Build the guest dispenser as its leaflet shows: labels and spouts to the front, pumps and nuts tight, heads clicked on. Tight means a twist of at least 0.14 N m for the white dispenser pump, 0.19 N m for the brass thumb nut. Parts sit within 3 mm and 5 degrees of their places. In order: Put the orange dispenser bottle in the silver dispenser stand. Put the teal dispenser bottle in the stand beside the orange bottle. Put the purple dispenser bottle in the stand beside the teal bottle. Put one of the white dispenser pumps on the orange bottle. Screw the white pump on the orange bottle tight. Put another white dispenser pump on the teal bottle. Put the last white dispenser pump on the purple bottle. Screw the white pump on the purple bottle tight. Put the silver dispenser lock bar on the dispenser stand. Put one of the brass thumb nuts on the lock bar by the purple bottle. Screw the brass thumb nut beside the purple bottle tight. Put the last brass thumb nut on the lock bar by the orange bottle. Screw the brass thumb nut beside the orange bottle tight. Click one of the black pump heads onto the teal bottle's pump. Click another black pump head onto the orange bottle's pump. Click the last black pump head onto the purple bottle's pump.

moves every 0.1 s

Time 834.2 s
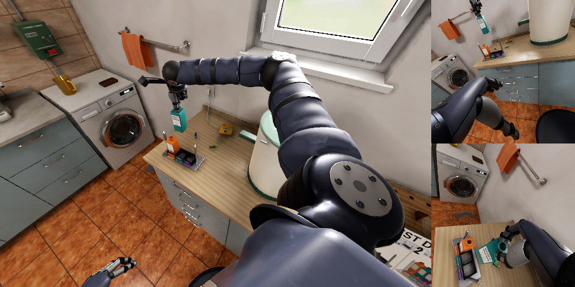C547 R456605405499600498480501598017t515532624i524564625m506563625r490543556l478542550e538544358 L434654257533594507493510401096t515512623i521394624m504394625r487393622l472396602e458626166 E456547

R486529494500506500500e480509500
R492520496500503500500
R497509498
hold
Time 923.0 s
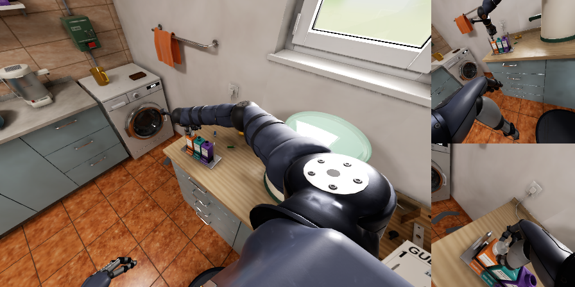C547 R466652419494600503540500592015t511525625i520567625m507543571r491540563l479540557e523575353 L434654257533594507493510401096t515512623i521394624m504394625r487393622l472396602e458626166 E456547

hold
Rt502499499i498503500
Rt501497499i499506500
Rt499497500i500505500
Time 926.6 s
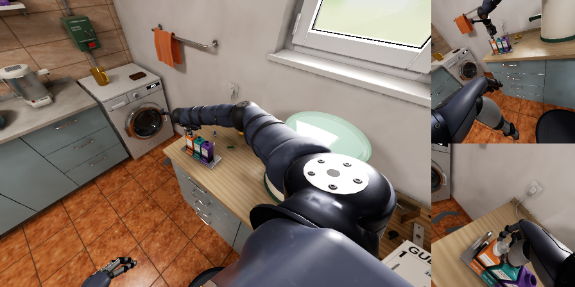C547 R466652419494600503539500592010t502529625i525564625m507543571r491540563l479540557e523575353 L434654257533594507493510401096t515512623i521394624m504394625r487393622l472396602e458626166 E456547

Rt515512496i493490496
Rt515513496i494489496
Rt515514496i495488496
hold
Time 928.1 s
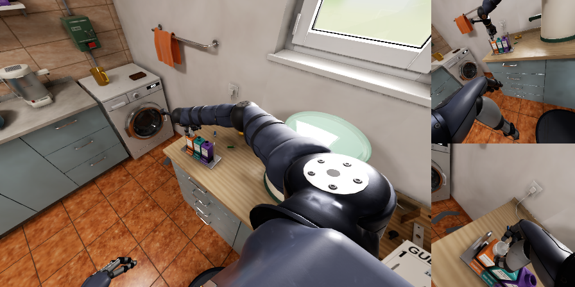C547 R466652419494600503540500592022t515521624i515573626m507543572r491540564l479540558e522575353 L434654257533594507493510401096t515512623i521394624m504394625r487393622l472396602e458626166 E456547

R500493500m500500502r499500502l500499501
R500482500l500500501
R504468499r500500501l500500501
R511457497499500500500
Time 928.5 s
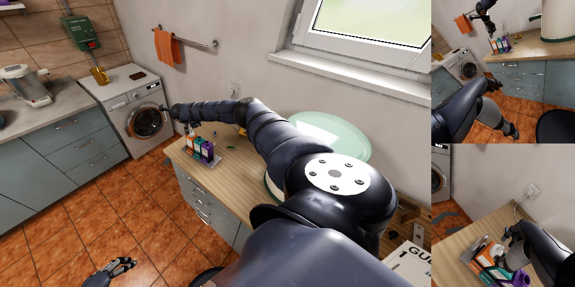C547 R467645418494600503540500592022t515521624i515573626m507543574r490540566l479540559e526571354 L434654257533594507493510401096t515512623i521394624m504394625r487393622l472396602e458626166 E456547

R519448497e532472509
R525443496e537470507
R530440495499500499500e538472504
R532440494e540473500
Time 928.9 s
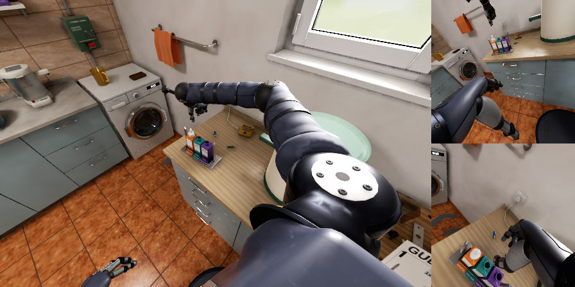C547 R475624417494600503540500592022t515521624i515573626m507543574r490540566l479539559e542559357 L434654257533594507493510401096t515512623i521394624m504394625r487393622l472396602e458626166 E456547

R534440494
R535441494
R534444493
R532449493
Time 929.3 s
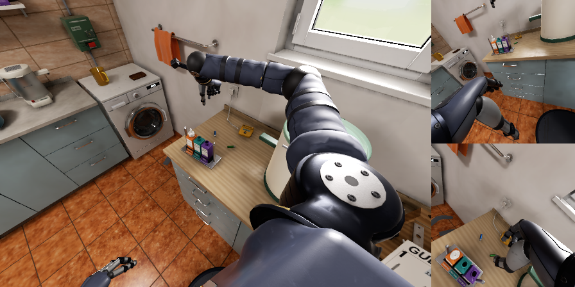C547 R491595414494600503540500592022t515521624i515573626m507543574r490540566l479539559e558550355 L434654257533594507493510401096t515512623i521394624m504394625r487393622l472396602e458626166 E456547

R527457493500500500500
R520466494
R512478496500500500500
R505491499
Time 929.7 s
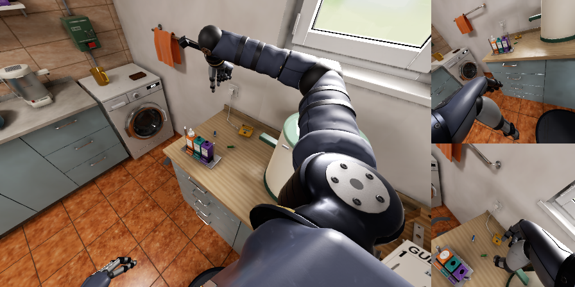C547 R501580412494600503540500592022t515521624i515573626m507543574r490540566l479539559e566546353 L434654257533594507493510401096t515512623i521394624m504394625r487393622l472396602e457626166 E456547

R501499500
hold
hold
hold
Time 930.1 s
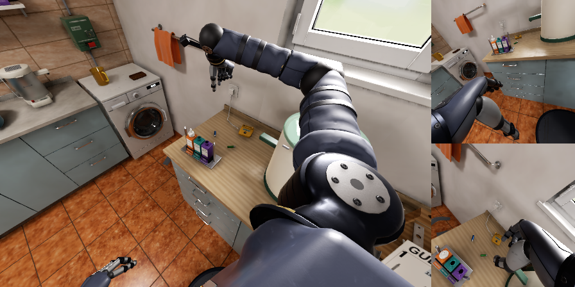C547 R501579411494600503540500592022t515521624i515573626m507543574r490540566l479539559e566546352 L434654257533594507493510401096t515512623i521394624m504394625r487393622l472396602e458626166 E456547

B500500502
B500500511
B500500527
R498500500 B500500545
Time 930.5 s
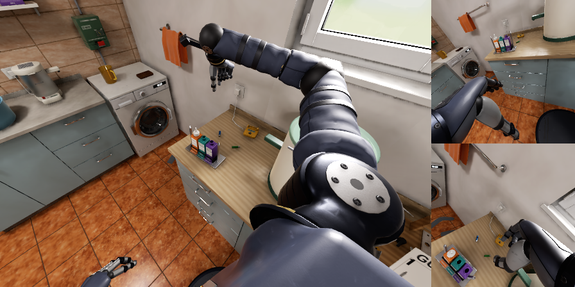C547 R501580411493600503540500592022t515521624i515573626m507543574r490540566l479539559e568546351 L434654257533594507493510401096t515512623i521394624m504394625r487393622l472396602e456626167 E456547

R496499499 B500500557
L498500498 B500500560
R498499499 B500500555
B500500544
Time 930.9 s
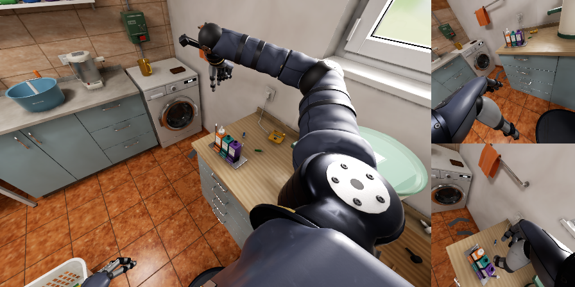C547 R501579411494600503540500592022t515521624i515573626m507543574r490540566l479539559e566546353 L434654257533594507493510401096t515512623i521394624m504394625r487393622l472396602e458626166 E456547

R503500500 L502500501 B500500527
B497500509
R504500501 B486500499
B471500498
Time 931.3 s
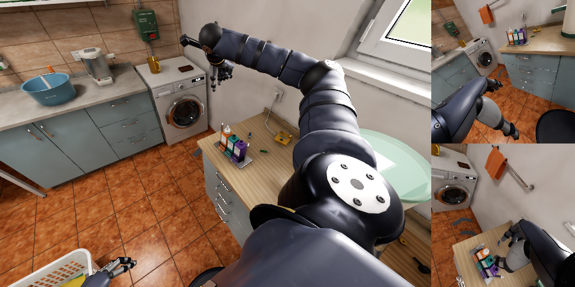C548 R501580411494600502540500592022t515521624i515573626m507543574r490540566l479539559e566546352 L435654256533594507493510401096t515512623i521394624m504394625r487393622l472396602e458626165 E456547

B459500499
B455500499
B459500499
B471500500
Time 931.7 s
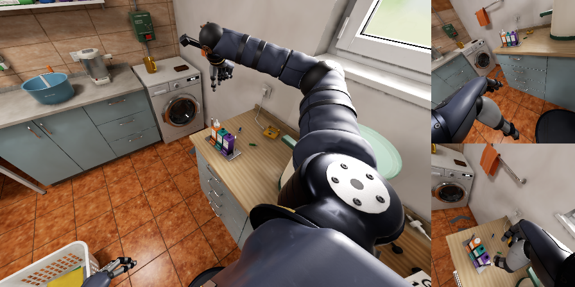C547 R501578412493600503540500592022t515521624i515573626m507543574r490540566l479539559e564546354 L434654258533594508493510401096t515512623i521394624m504394625r487393622l472396602e456626168 E456547

B488500500
B499500495
B502500486
B501500475
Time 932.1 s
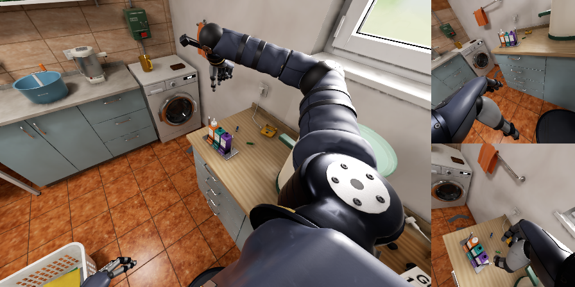C548 R501580411494600502540500592022t515521624i515573626m507543574r490540566l479539559e567546352 L435654256533594507493510401096t515512623i521394624m504394625r487393622l472396602e460626164 E456547

R506498496 B500500465
Re502496499 L505498497 B499500456
B500500448
R500501502 B500500441
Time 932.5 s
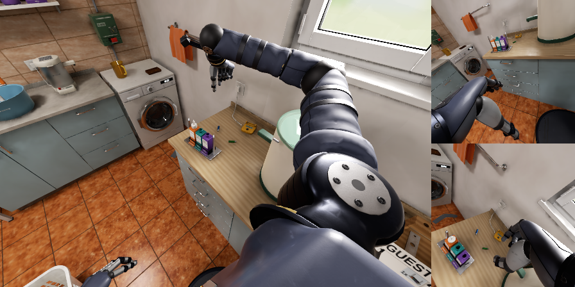C547 R501579412494600503540500592022t515521624i515573626m507543574r490540566l479539559e563546354 L434654257533594507493510401096t515512623i521394624m504394625r487393622l472396602e458626166 E456547

B500500435
R499500501 L499500501 B500500430
B500500426
B500500423
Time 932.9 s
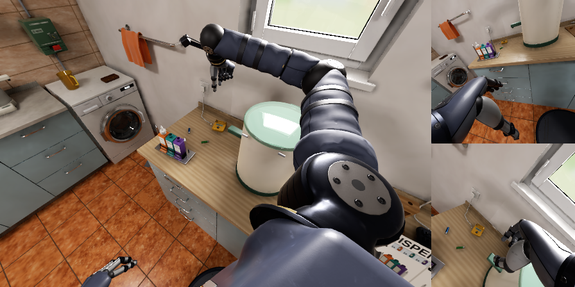C547 R502580412494600503540500592022t515521624i515573626m507543574r490540566l479539559e563546354 L434654257533594507493510401096t515512623i521394624m504394625r487393622l472396602e460626165 E456547

B500500421
R500500500 B500500420
B500500420
B500500422
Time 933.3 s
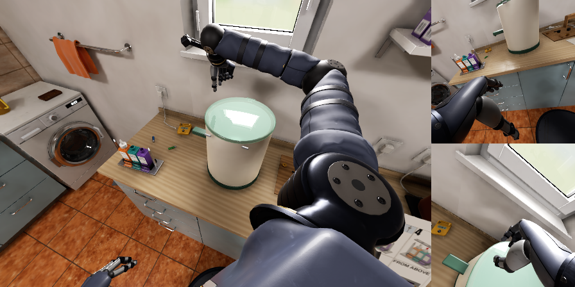C547 R502580412494600503540500592022t515521624i515573626m507543574r490540566l479539559e563546354 L434654257533594507493510401096t515512623i521394624m504394625r487393622l472396602e460626165 E456547

B500500426
B500500430
B500500435
B500500442
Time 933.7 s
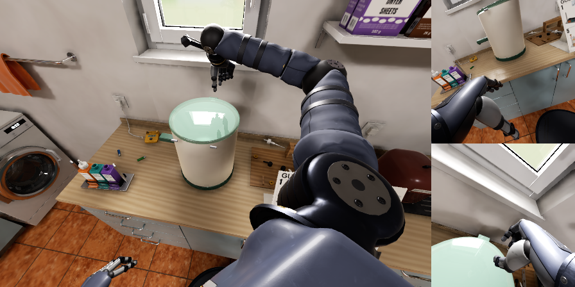C547 R502580412494600503540500592022t515521624i515573626m507543574r490540566l479539559e564546353 L434654257533594507493510401096t515512623i521394624m504394625r487393622l472396602e459626165 E456547

R498500499 B500500449
B500500457
B500500466
R498499500 B500500476
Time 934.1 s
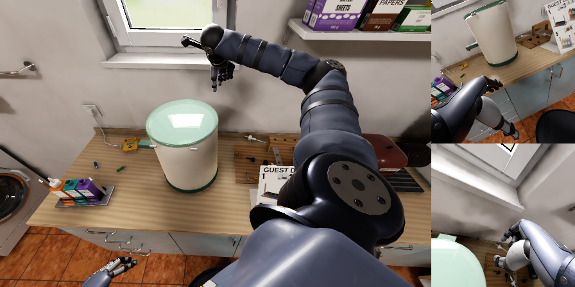C547 R502580411494600503540500592022t515521624i515573626m507543574r490540566l479539559e567546352 L434654257533594507493510401096t515512623i521394624m504394625r487393622l472396602e458626166 E456547

B500500485
R497500499 L499500499
R498500499
hold
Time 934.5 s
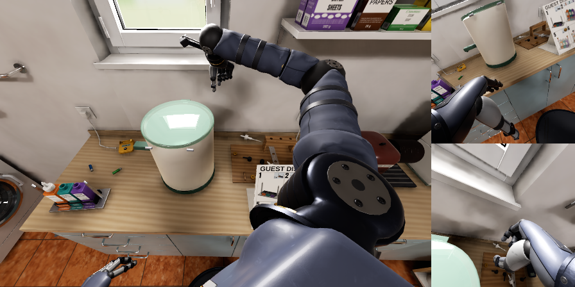C547 R501580411494600503540500592022t515521624i515573626m507543574r490540566l479539559e566546352 L434654257533594507493510401096t515512623i521394624m504394625r487393622l472396602e458626166 E456547

hold
hold
R502502500
R507510499499502499500t500496500i501504499
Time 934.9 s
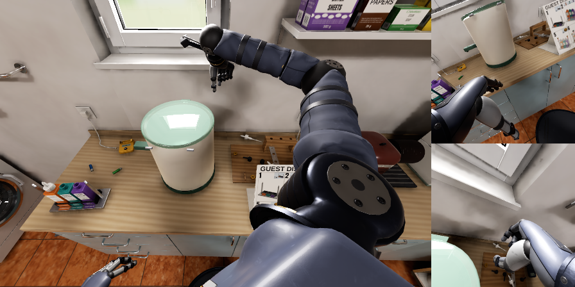C547 R501580411494600503540500592022t515521624i515573626m507543574r490540566l479539559e566546352 L434654257533594507493510401096t515512623i521394624m504394625r487393622l472396602e458626166 E456547

R515520498498504497500
R525530497496506495500i500503500
R533538495494508494500
R539545494493509492500
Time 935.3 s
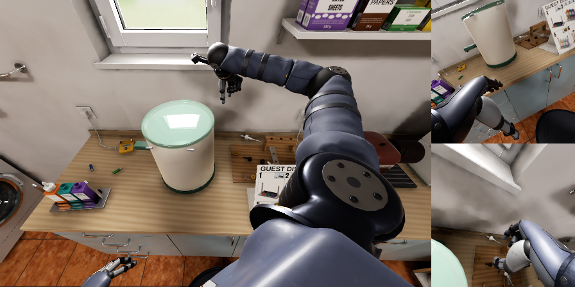C547 R514595410502600496549503587028t515517624i515577625m507543574r490540566l479539559e571549351 L434654257533594507493510401096t515512623i521394624m504394625r487393622l472396602e458626166 E456547

R544548492492510491500
R546549490491511490500
R546549489491511489500
R546548488490511488500
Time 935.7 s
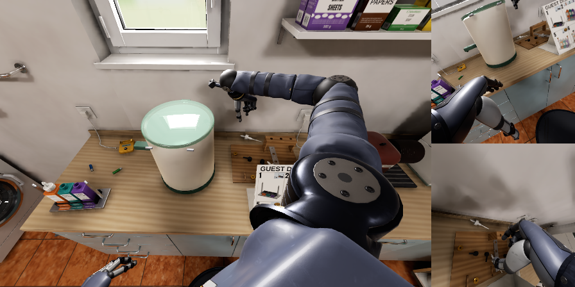C547 R532614405514598483562505579028t515517624i515576625m507543574r490540566l479539559e576553348 L434654257533594507493510401096t515512623i521394624m504394625r487393622l472396602e458626166 E456547

R545548486490511488500e500506500
R545548485490510488500
R544547484489510488500
R544549481488509488500
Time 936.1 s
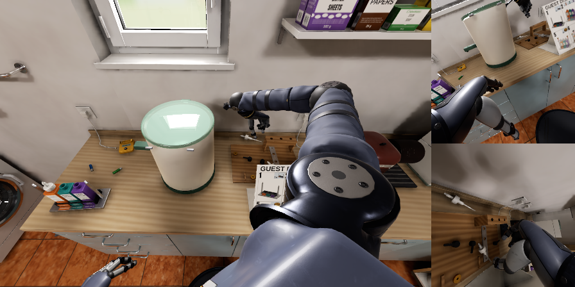C547 R552635398527590465574504567028t515517624i515576625m507543574r490540566l479539559e575557348 L434654257533594507493510401096t515512623i521394624m504394625r487393622l472396602e458626166 E456547

R542550481489508489500
R539552481490507489500
R536552481491507490500
R529548483493505493500
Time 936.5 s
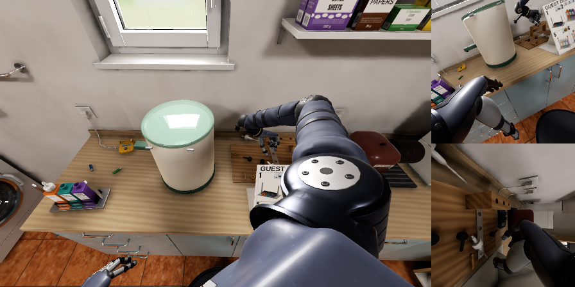C547 R572660388536576446583501556028t515517624i515576625m507543574r490540566l479539559e569567349 L434654257533594507493510401096t515512623i521394624m504394625r487393622l472396602e458626166 E456547

R521542486495502495500
R513533491e484520500
R506524495500500499500
R502512499
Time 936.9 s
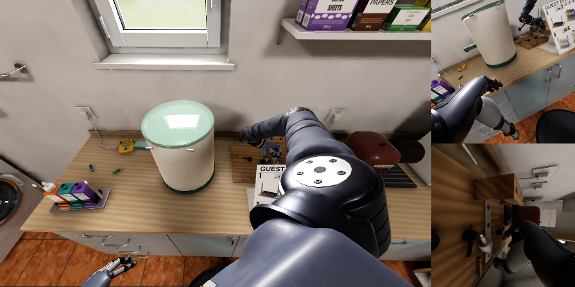C547 R577672385538573443583500555028t515517624i515576625m507543574r490540566l479539559e562577349 L434654257533594507493510401096t515512623i521394624m504394625r487393622l472396602e458626166 E456547

R500504499
hold
hold
hold
hold
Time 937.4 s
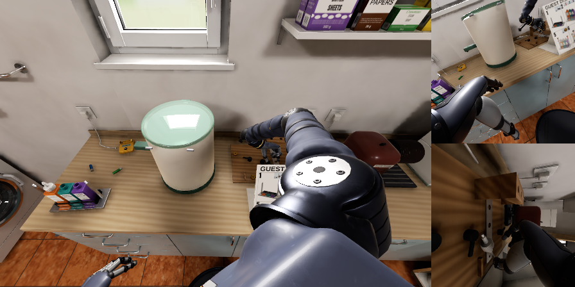C547 R577673384538573443583500555028t515517624i515576625m507543574r490540566l479539559e562578349 L434654257533594507493510401096t515512623i521394624m504394625r487393622l472396602e458626166 E456547

hold
R499505501
R500512501
R499517500501500501500
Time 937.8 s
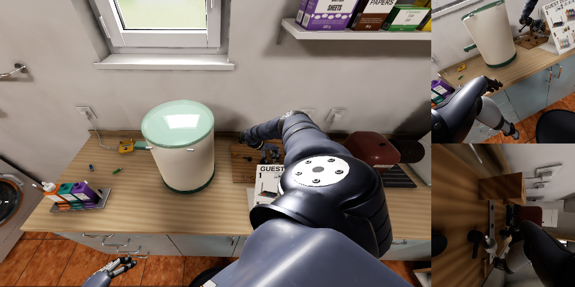C547 R577677385538573443584500555028t515517624i515576625m507543574r490540566l479539559e560580349 L434654257533594507493510401096t515512623i521394624m504394625r487393622l472396602e458626166 E456547

R500517501
R500515500
R500511500
R500506499
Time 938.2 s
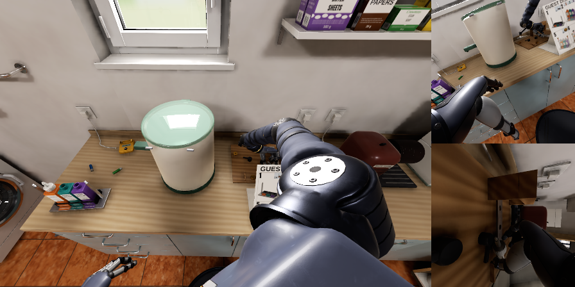C547 R577683385537574444584500555028t515517624i515576625m507543574r490540566l479539559e556586347 L434654257533594507493510401096t515512623i521394624m504394625r487393622l472396602e458626166 E456547

hold
hold
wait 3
Rt500505500i500495500
Rt500512500i500488500
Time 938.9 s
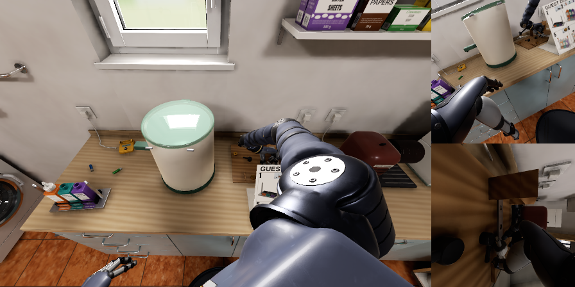C547 R577683385537574444583500555026t515518624i515575626m507543574r490540566l479539559e556586347 L434654257533594507493510401096t515512623i521394624m504394625r487393622l472396602e458626166 E456547

Rt500505500i500496500
Ri500497500
Rt500501500i501495499
Rt500507499i501490498m500500499r500500498l500500499
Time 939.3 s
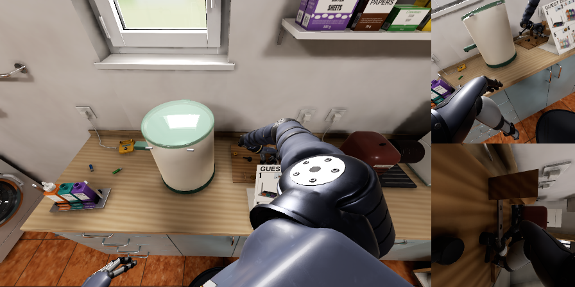C547 R577683385537574444583500555018t515523624i515569626m507543574r490540566l479539559e555586347 L434654257533594507493510401096t515512623i521394624m504394625r487393622l472396602e458626166 E456547

Rt501512498i502487497m500500497r500500497l500500497
Rt501513497i501488497l501500497
Rt501514497i501488497m500500497r500500497
Rm500500497r500500497l501501498
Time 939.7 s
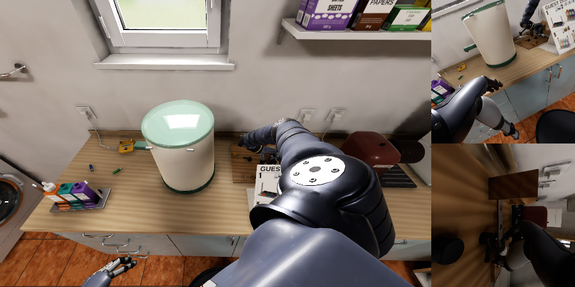C547 R577683385537574444583500555015t515525624i515566625m507543571r490540563l479539556e556586347 L434654257533594507493510401096t515512623i521394624m504394625r487393622l472396602e458626166 E456547

Ri502487497m500500497l500500498
Rm500500497r500500497l500500498
Rm500500497l500500498
R500498500m500500497r500501497l500501498
